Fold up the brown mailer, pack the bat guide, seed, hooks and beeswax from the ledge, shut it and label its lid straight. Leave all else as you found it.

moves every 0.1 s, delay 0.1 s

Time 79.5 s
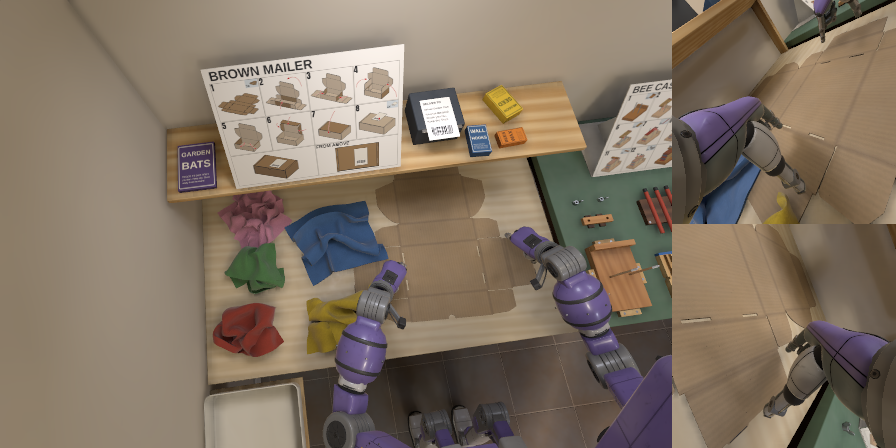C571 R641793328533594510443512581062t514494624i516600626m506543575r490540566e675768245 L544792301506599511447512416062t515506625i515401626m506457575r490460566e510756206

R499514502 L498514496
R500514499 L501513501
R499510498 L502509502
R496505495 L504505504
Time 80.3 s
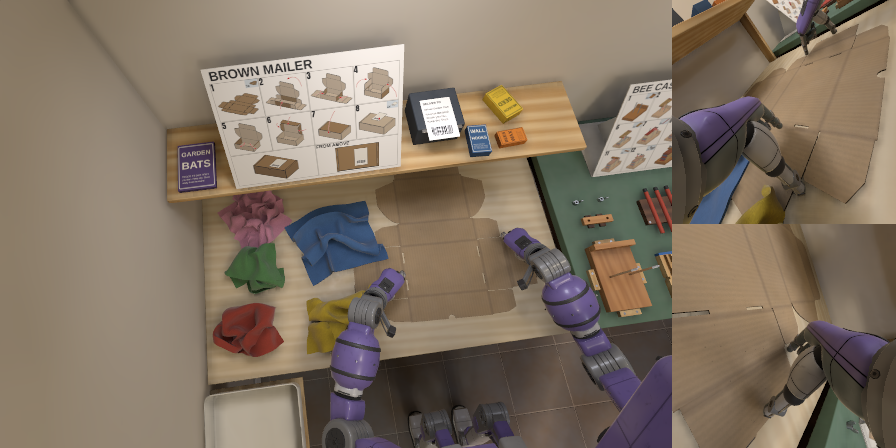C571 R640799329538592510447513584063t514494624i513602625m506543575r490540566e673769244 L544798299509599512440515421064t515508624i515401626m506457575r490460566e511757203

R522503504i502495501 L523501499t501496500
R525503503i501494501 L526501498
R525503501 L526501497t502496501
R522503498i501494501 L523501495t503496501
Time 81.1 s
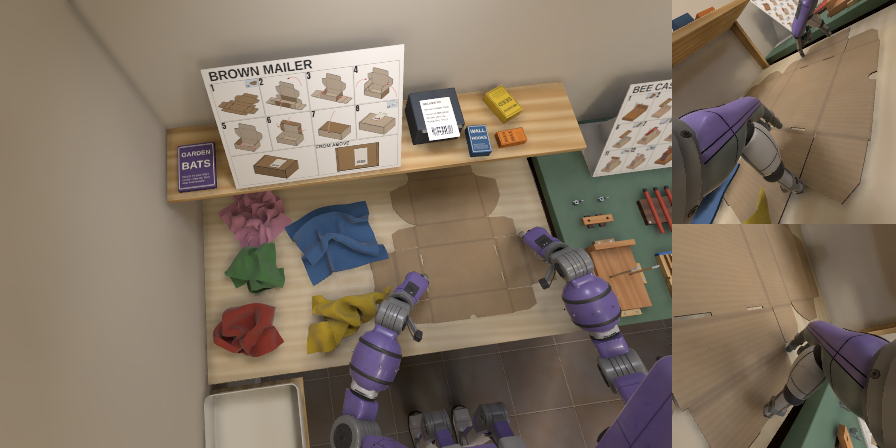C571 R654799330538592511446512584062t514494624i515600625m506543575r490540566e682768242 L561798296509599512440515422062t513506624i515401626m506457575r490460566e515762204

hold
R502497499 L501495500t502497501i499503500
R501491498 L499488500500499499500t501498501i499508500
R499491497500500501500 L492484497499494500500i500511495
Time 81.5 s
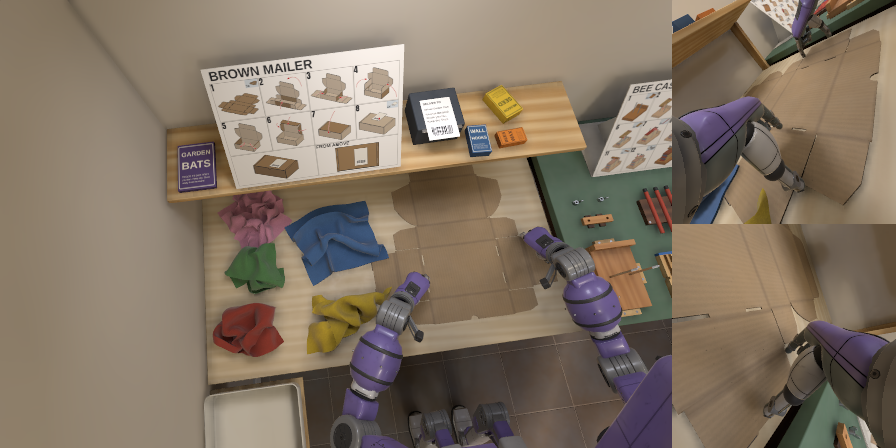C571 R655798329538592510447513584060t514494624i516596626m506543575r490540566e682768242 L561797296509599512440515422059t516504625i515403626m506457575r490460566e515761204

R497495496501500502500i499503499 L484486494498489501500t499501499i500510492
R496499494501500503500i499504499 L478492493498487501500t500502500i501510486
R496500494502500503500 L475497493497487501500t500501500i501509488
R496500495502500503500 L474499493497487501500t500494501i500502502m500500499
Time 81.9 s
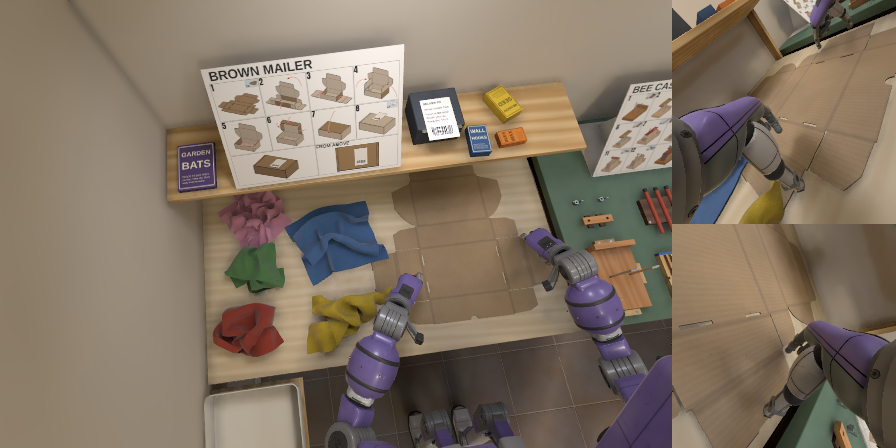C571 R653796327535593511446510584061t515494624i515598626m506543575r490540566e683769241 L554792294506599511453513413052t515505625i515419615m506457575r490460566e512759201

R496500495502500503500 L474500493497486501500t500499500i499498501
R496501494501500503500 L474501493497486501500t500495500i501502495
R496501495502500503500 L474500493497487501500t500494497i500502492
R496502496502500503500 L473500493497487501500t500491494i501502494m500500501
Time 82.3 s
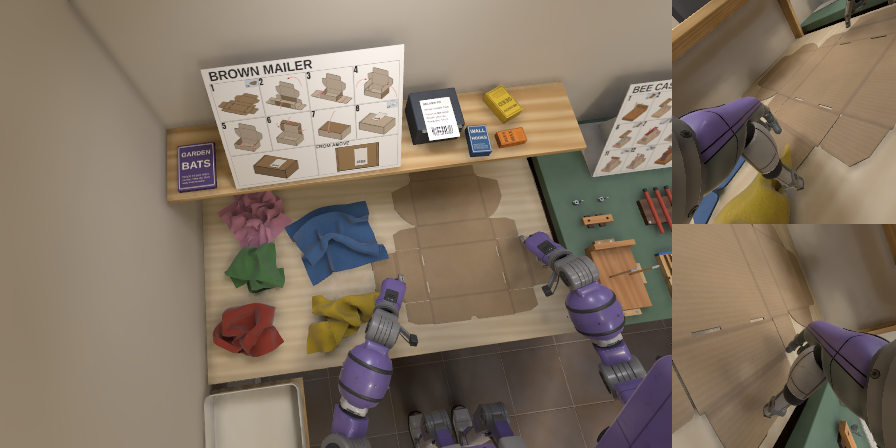C571 R652796326532594513446506584062t515494624i515599625m506543575r490540566e684770238 L544792291504600508469508405049t515502625i515420613m506457574r490460566e509758195

R496503496502500503500 L473500493497486501500t500492491i500501499
R497504496502500503500 L475501493497486501500t500489484i500502499
R497505496501500503500 L478504494497487501500t501489491i500502499
R498503498501500502500 L485511496497487501500t500495501i501506498m500500498r500500498
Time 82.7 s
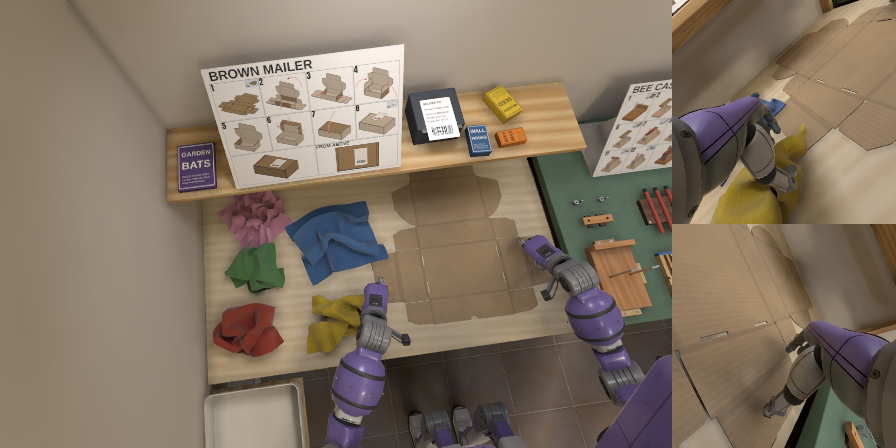C571 R650797324527595516446501584062t515494624i515599625m506543575r490540566e684772234 L533792287502600504489504401034t516489615i516423608m506457575r490460566e507756191

R499502500 L492519498497487501500t500501499i500500501m500500499r500500501
R500504500 L498521499498492501500t499502499i500501501r500500501
R500506500 L500520500t500496496i501503500m500500499r500500499
R500507500 L500517500500500501500t500491497i501508497m500500497r500500497
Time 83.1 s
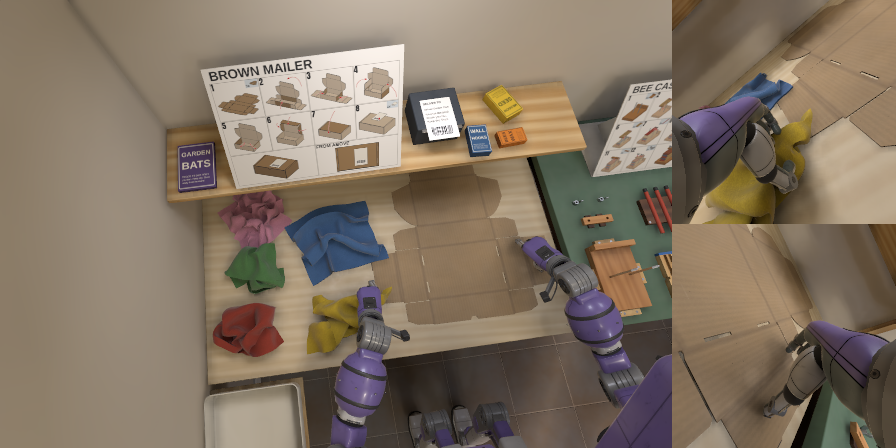C571 R649799323526595517446499584062t515494624i515599625m506543575r490540566e684773233 L529799286501600500505500400029t515485611i516426608m506457573r490460566e510759190

R500506500 L500514500t501490496i501508497
L500509500t501495497i501504499m500500497r500500497
R501505500t501501501 Lt501498497i500503501m500500497r500500497
Rt502501501 Lt501501499i500501502m500500497
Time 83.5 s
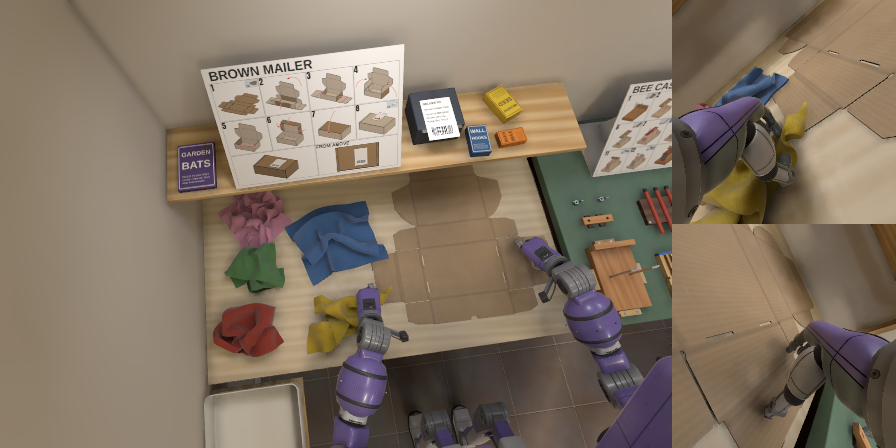C571 R649800324526595517446499584062t513494624i514599625m506543575r490540566e684773233 L528804286500600500505500400016t516476607i518434605m506457570r490460563e511761189

Lt501499499i500503501m500500497r500500497
Rt503501500i501501500 Lt501494499i501506499m500500497
L499500500t501491498i501508497m500500497r500499498
Rt503502500 L493494500t501491498i501507498r500499498
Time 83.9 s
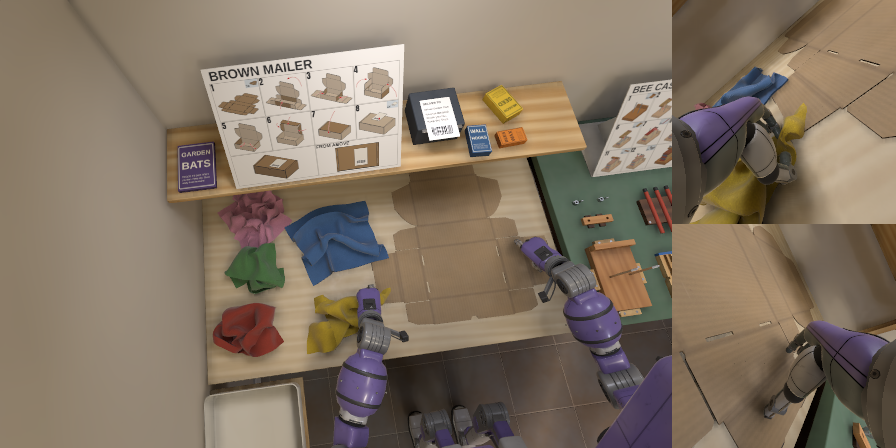C571 R649800324526595517446499584062t514494624i515599625m506543575r490540566e684773233 L529804286500600500505500400011t517473605i518438606m506457566r490460559e511761189

Rt503502501 L487489500t501493499i501506499m500499498
L482489500t501495499i501505500r500499498
Rt504502501i501501500 L480492499t500495499i500505499
Rt504502501 L478494499t500495499i500505499m500499499r500499499
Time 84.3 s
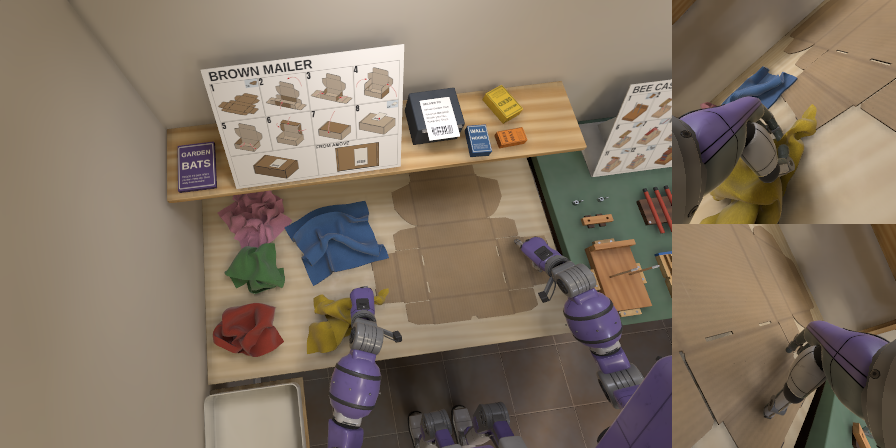C571 R649800324526595517446499584062t514494624i515599625m506543575r490540566e684773233 L523801286500600500505500400000t518464604i519446604m506456564r490458557e509758188

L479497498t500495499i501505499r500499499
L478499499t500495499i501505499
Rt501504501i500497501m500500499 L478502499t500494498i501506498
Rt501509502i500491502m500500497r500500498 L478504499i501507498
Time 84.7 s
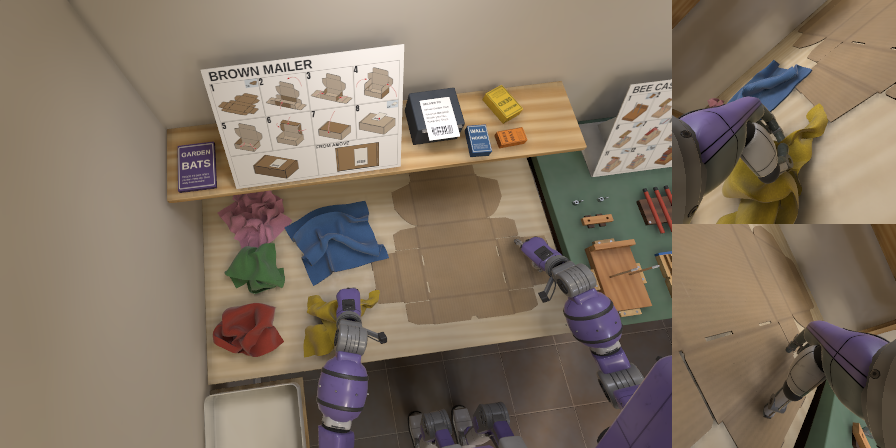C571 R649800324526595517446499584062t514494625i515599626m506543575r490540566e684773233 L513799285500600500505500400000t518462604i520447606m506455563r490457556e505754187

Rt501515502i500485502r500500497 L479504499
Rt501518502i501482502m500500497r500500497 L487503499t500498499i500501499m500501502r500501502
Rm500500497r500500497 Lt499506502i498490501m500502507r500502506
Ri501490501m500500497r500500497 Lt499510499i497484501m500500508r500501507
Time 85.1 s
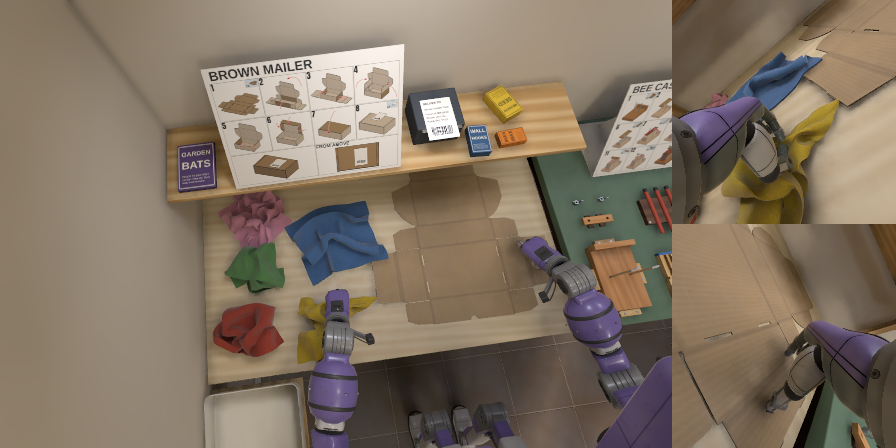C571 R649799324526595518446499584052t513500626i514591627m506543572r490540563e684773233 L507801284500600500505500400000t518463605i520448607m506455563r490457556e503751186

Rt503505500i501497500m500500497r500500497 Lt499512500i497484501m500499506r500500507
Rt503501500i501501500m500500497r500500497 Lt499510501m500500505r500501505
Rt503499500i501503500m500500497r500501497 Lt500505501i500497500m500501504
Rt503497500i501505500 Lt500502501
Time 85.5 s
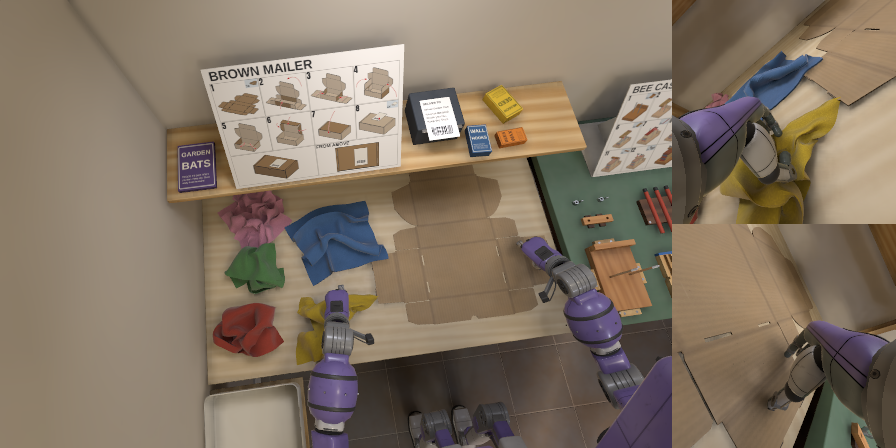C571 R649799324526595518446499584048t512503626i514589627m506543567r490540559e684773233 L507801284500600500505500400017t517475606i517430607m506456573r490459565e503751186

Rt503495500i501506499m500501499r500502500 L500499501t500503500i500497500
Ri501505499m500500501r500501502 L500492501t498507500i499493500
R502506499t503495499i500504499m500500503r500500503 L501483501
R502500498t503495499m500500504r500499503 L503477501t499504500
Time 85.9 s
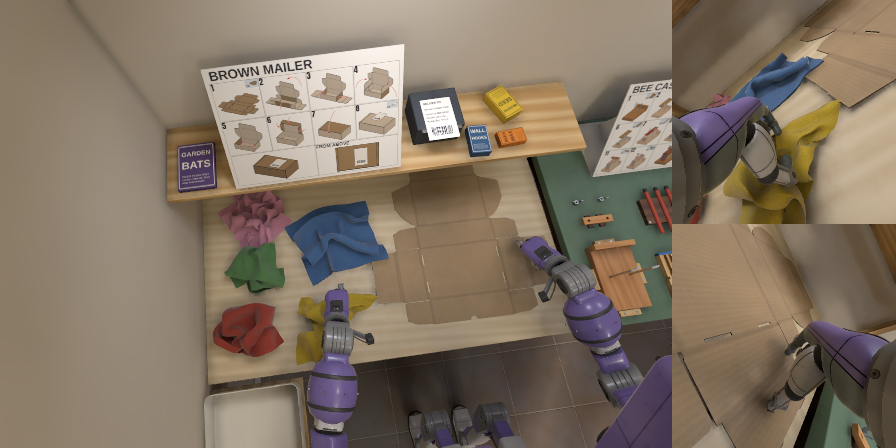C571 R649799324526595518446499584053t512501626i515593627m506544566r490542559e684773233 L507799284500600500505500400024t516480606i517426607m506457574r490460566e503751186

R502494500t503496499r500499503 L508477502500501500500
R503491505499500498500m500500502 L524484503501507499500
R505493509498500496500t500497499i500503499m500500505r500499505 L540493503503515499500
R506496511497500496500 L548498504504518499500
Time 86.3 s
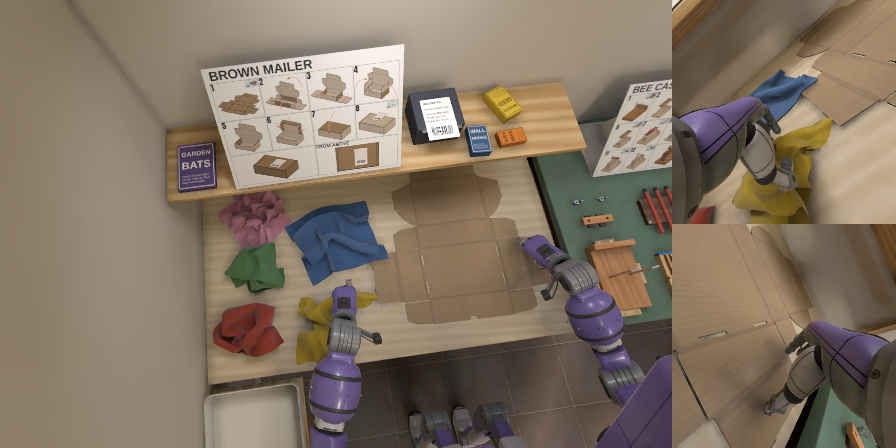C571 R650797325528595516446502584058t515497625i515596626m506544570r490541563e684772234 L514791285500600501498501400027t516482606i516424607m506457574r490460566e501748187

R506496511497500496500t500498500 L549499504504519498500
R506496511497500495500 L548499504504519498500
R506496511497500495500 L547499503504519498500
R506496512497500496500 L546503504504519498500
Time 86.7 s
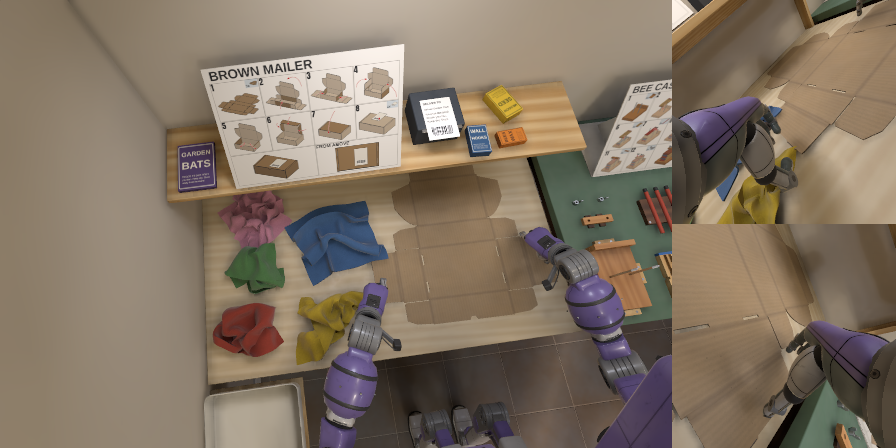C571 R653795329534593512446509584062t515494624i515599625m506544574r490540566e683769241 L535790287503600507470508405027t516482606i516424607m506457574r490460566e504752190

R505496511498500496500 L542509505504518498500
R503498506499500497500 L537518506504518498500
R501499502 L531524507504517498500
L518516505503511499500
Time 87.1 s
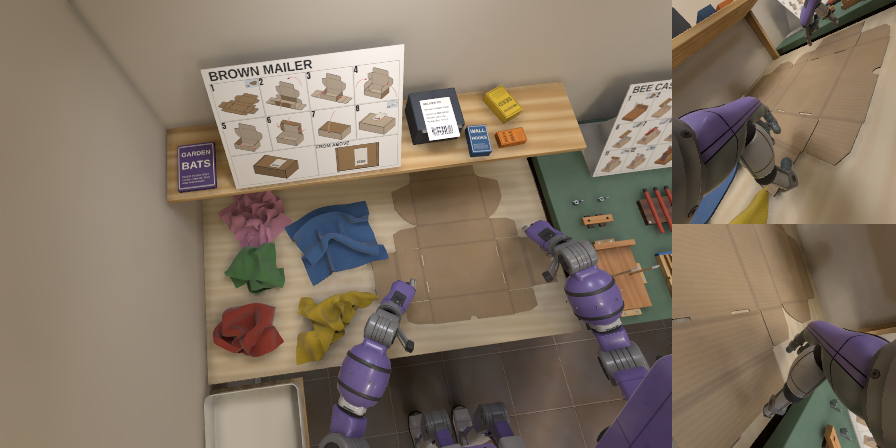C571 R655794333539592509447514584062t515494625i515599625m506544574r490540566e681765246 L551794289507599511448513415027t516482606i516424607m506457574r490460566e508757195

L506506502
hold
hold
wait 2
R498502495501500502500 L488492500498494500500
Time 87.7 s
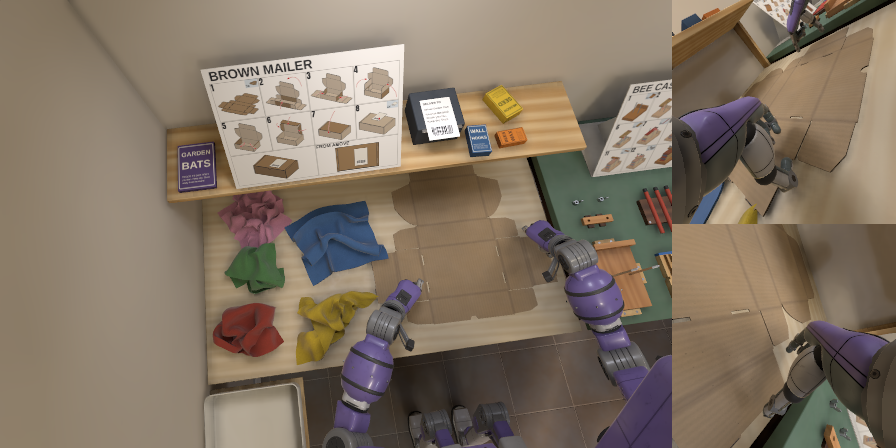C571 R655794333539592509447514584062t515494625i515599625m506544574r490540566e681765246 L555798291509599513441516421027t516482606i516424607m506457574r490460566e510759198

R495504490502500504500 L476485500497487501500
R494504487503500505500 L469486500496485502500
R495504487503500505500 L468493499496485502500
R495505488503501504500 L467498500496485501500
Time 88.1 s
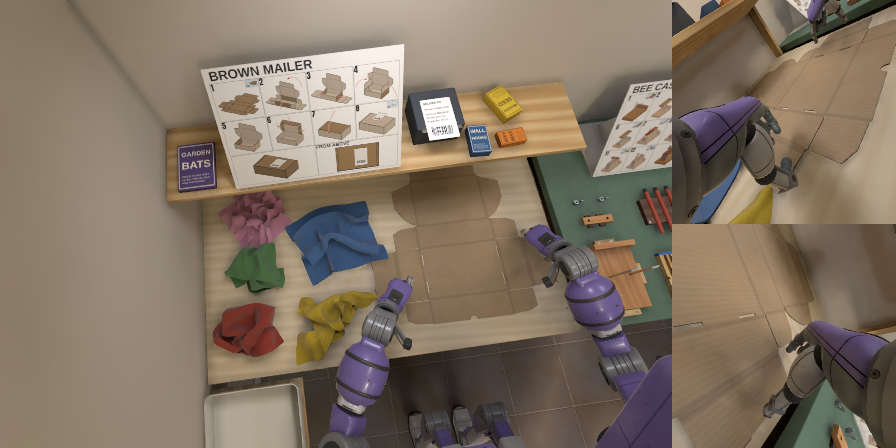C571 R653795330534593512446509584062t515494625i515599625m506544574r490540566e683768242 L547794291506599510453512413027t516482606i516424607m506457574r490460566e508756196

R494505488503501504500 L465500500496484502500
R494504488503500505500 L464500501496484502500
R495505488502500505500e500509484 L466502500496485502500
R497503492 L474510500496485502500
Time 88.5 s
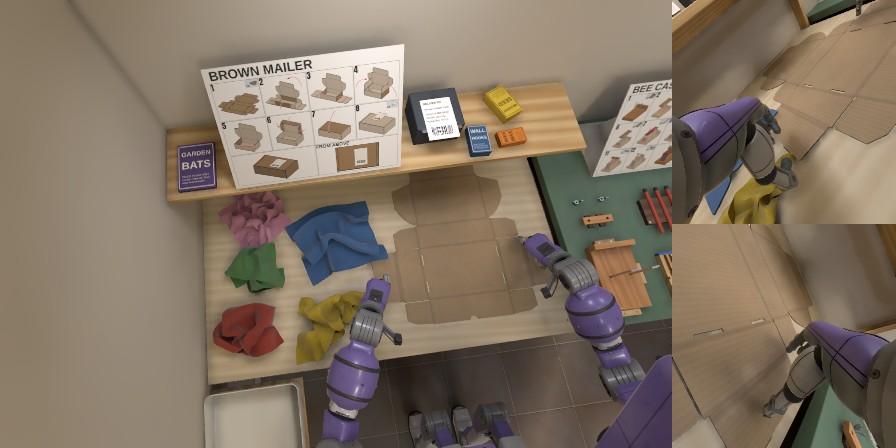C571 R651797325528595516446502584062t515494625i515599625m506544574r490540566e684772235 L532793291503600505474506404027t516482606i516424607m506457574r490460566e505753193

L484519500496486502500
R500503501 L493521500497491501500
R501506501 L498518500
R500507500 L500514500
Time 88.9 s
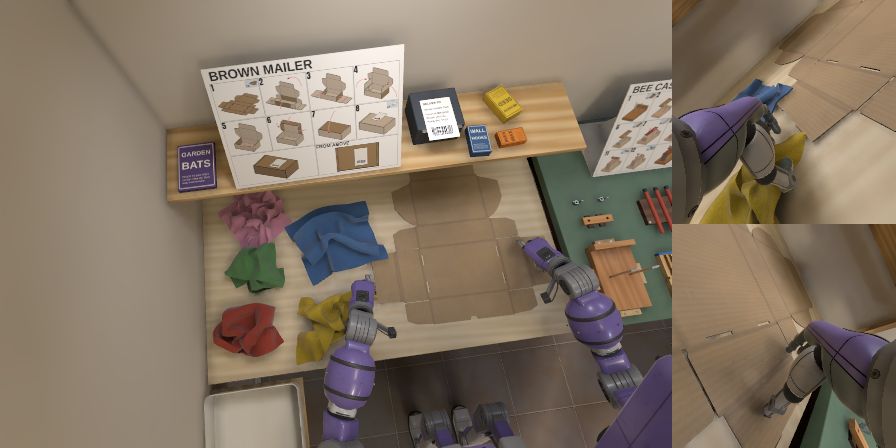C571 R650798323526595516447500585062t515494625i515599625m506544574r490540566e684773232 L524800290500600500492500400027t516482606i516424607m506457574r490460566e507755193

R500507500501500500500 L500512500
L501507500
R501505499 L501503500
Rt502502500i501500500
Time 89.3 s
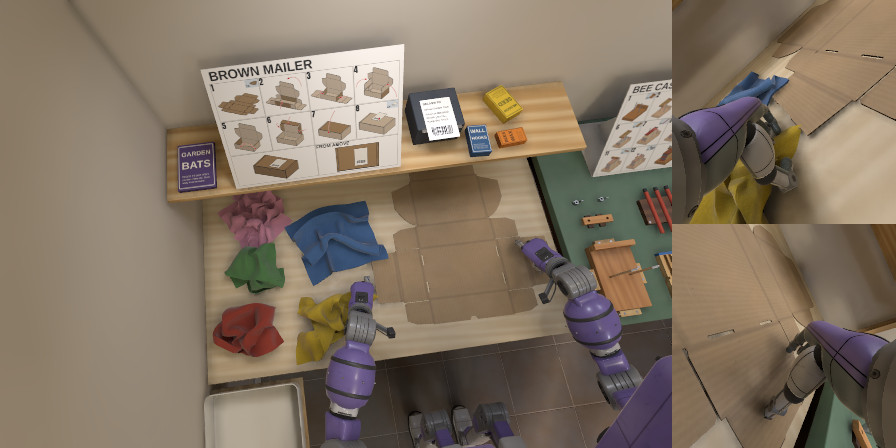C571 R649800323526595517447499585063t513493624i514599625m506544574r490540566e683774232 L524804290500600500492500400027t516482606i516424607m506457574r490460566e508757193

Lt501498500i500503500
Rt503502501i501500501 Lt501495500i501505500
Rt503502501
Rt504502501i502499501 Li501505500
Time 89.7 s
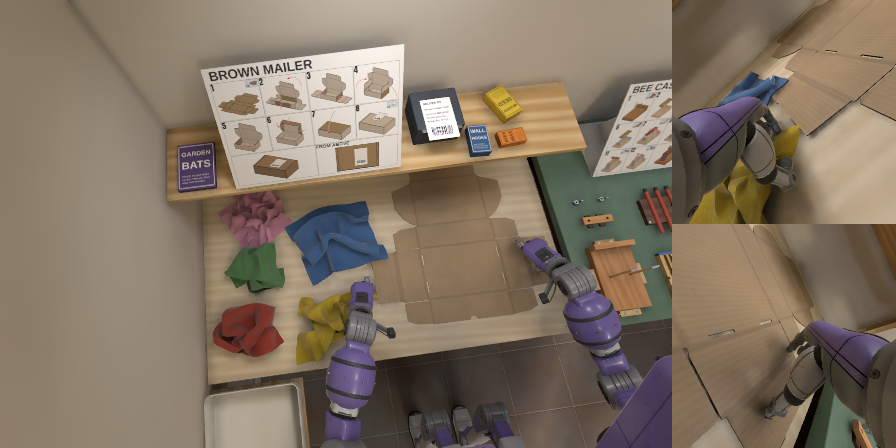C571 R650800323526595517447499585063t513493624i514600625m506544574r490540566e683774232 L524804290500600500492500400026t516481606i516425607m506457574r490460566e508757193

Rt504502500 Li500505500
Lt500499500
Lt499504500i500504500
Rt504503501 Lt500504500i501504500
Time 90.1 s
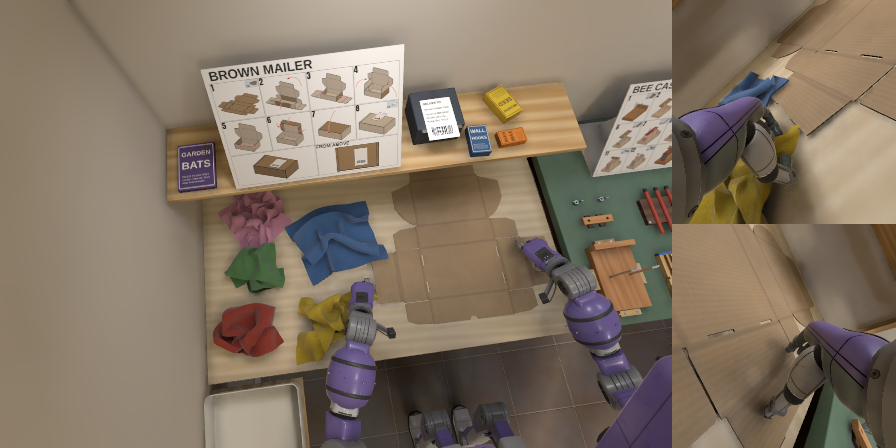C571 R650800323526595517447500585063t514493624i515599626m506544574r490540566e683774232 L524804290500600500492500400018t517477606i517432607m506457574r490460566e508757193

Ri501499500 Li501504500
Rt505504501 Li500504501
Li500504501
Rt505504501 Li500505500
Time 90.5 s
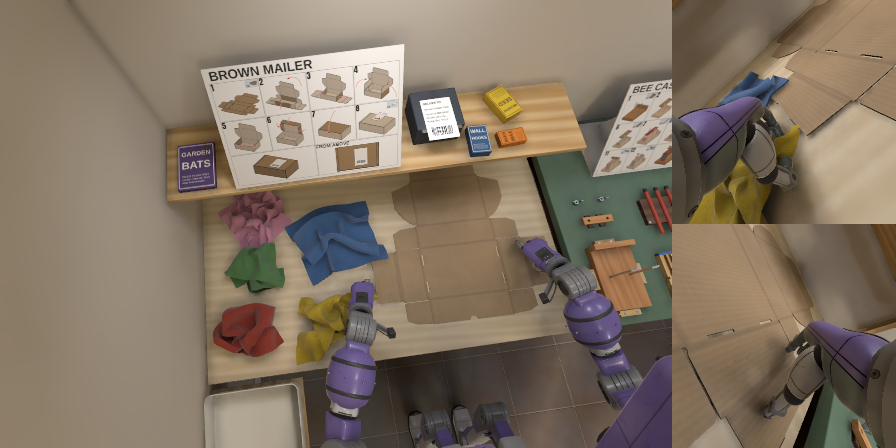C571 R650800323526595517447499585063t514493624i515600625m506544574r490540566e683774232 L524804290500600500492500400019t516480606i518436607m506457574r490460566e508757193

Ri500498500 Li501505500
Li501505500
Li501505500
Rt505505502 Li500505500
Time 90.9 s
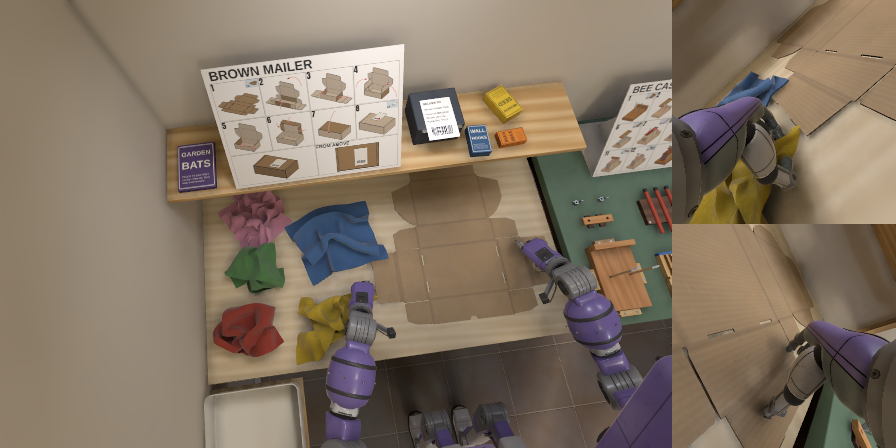C571 R650800323526595517446499584063t514493624i515600625m506544574r490540566e683774232 L524804290500600500492500400017t516481606i519442608m506457574r490460566e508757193

Li500505500
Rt506505502 Li501505500
Ri500497501 Li501504499
Rt506505501 Li501504499
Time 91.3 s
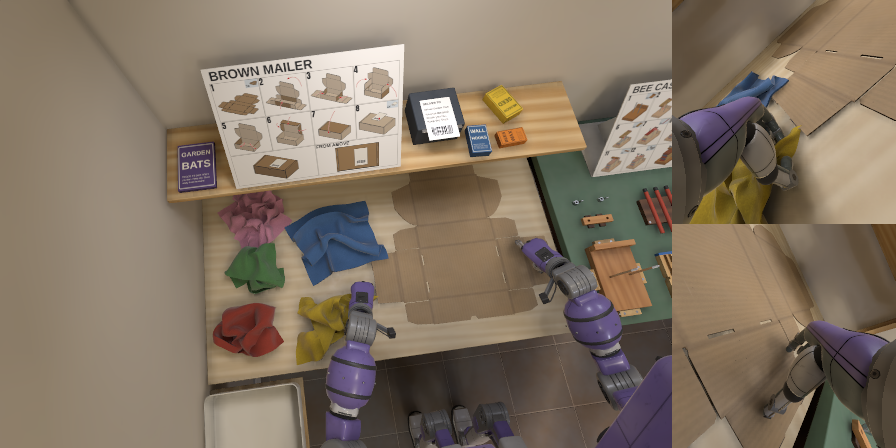C571 R650800323526595517446500584063t514494625i515600625m506544574r490540566e683774232 L524804290500600500492500400014t516481606i519447608m506457574r490460566e508757193

Lt500498500i500501499
Lt500494499i500504497m500500497r500499498
Lt501490498i501507495r500500497
Rt506505501 Lt501490498i502508496m500500497r500500497
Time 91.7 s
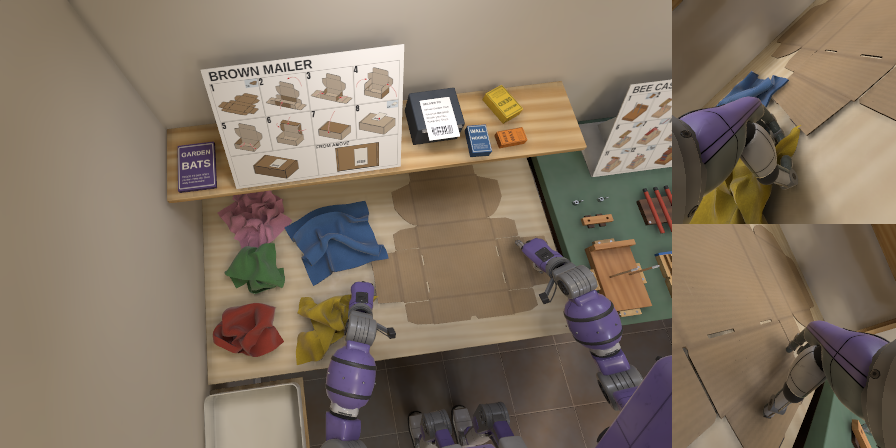C571 R650799323526595517446500584063t515494624i515600625m506544574r490540566e684773232 L524804290500600500492500400010t516479606i520451606m506457574r490460565e508757193

L499500501t501491498i501507496m500500497r500500497
L493496503t501493499i501504499m500500497r500500497
Rt506506501 L486492505t501493498i501505498m500500497
L482491507t501494497i501506496m500500497r500499497
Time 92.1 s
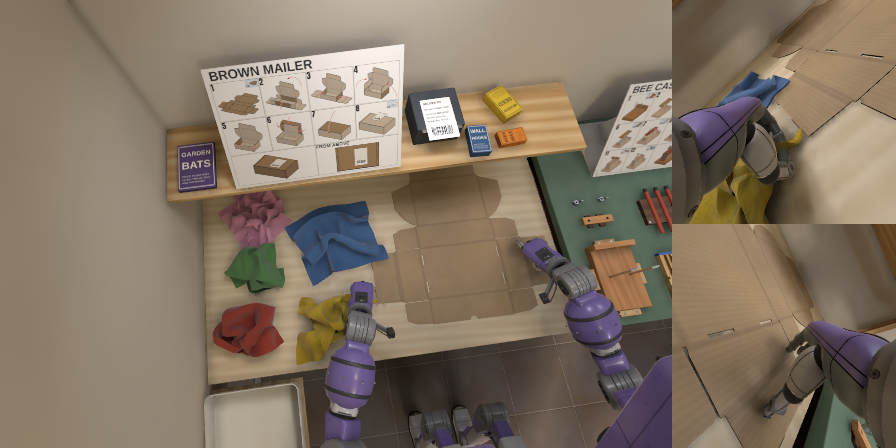C571 R650799323526595517446500584063t515494624i515599625m506544574r490540566e684773232 L523804290500600500492500400000t517469606i520455605m507457569r490459561e508756193

L481492507t502494496m500500497
L481496506t502494495m500500497r500499497
Ri501497501 L482499506t502494497
Rt507506501 L488500504t501498498i500501498m500500501r500500501
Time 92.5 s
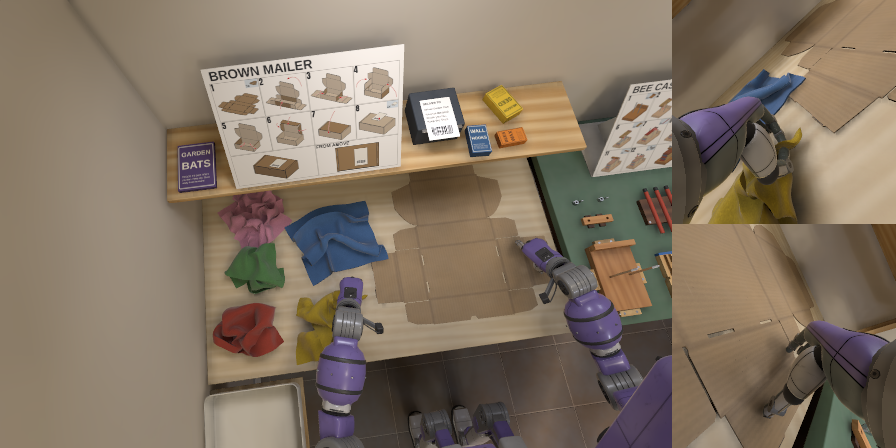C571 R650799323526595517446500584063t515494624i515599625m506544574r490540566e684773232 L516801293500600500492500400000t516467607i520453606m507456566r490459558e506753195

Lt501504500i498488501m500500506r500501505
Lt501508499i498482501r500502507
Rt506507502i500497501 Lt500509500i497480502m500500503r500501506
L500501501t500506500m500500502r500500504
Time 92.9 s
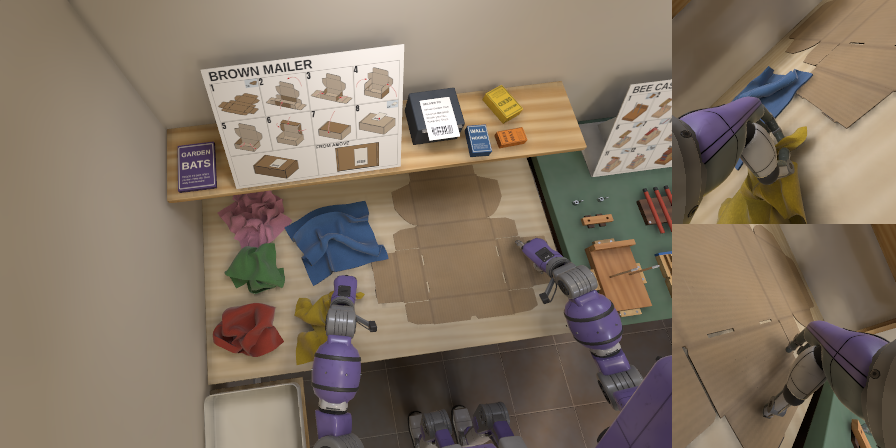C571 R650799323526595517446500584063t515494624i515599625m506544574r490540566e684773232 L512801294500600500492500400002t517468606i519447606m507457569r490459560e505753196

Lm500500504
Li500499500
L500499500t500503500i500498500
L500491500t498507500i499493500
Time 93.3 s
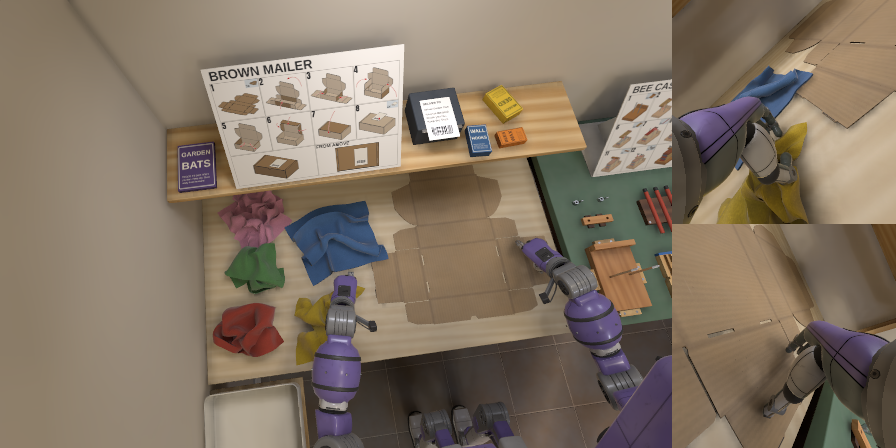C571 R650799323526595517446500584062t515494624i515599626m506544574r490540566e684773232 L512801294500600500492500400017t517476606i517430608m507457573r490460566e505753196

R500504500 L501483500
R500499500 L503479501t499504500
R500493500 L508480501500501500500
R502491505499500499500i500499500 L521486500502506499500
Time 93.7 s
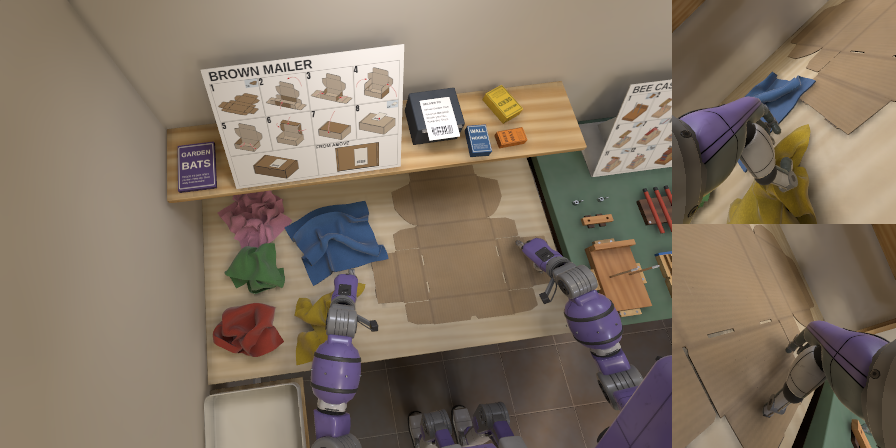C571 R650799323526595517446500584060t517496625i515598626m506544574r490540566e684773232 L513795294500600500492500400027t515482606i516424608m507457574r490460566e504751196

R505493509498500497500t498498499i500502499 L535493498503512499500
R506496511497500495500t495495499 L542499496504515499500
R507496512497500495500 L543499496504516498500
R506496511497500495500t497497499i500501500 L542499496504516498500
